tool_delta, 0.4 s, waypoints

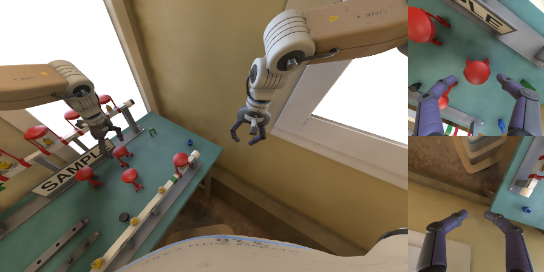R 145 375 307, 0 100 -1, -95 0 30, 30, tips 0 -23 146, 0 23 146. L -373 468 345, 0 100 -4, 1 4 100, 78, tips 0 48 146, 0 -47 146. Base. Camera 587, 0 75 66, 100 0 0

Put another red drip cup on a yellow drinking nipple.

R500500500500500500501i500500500 L498500516495500500492t500499500i500505500 B500500500
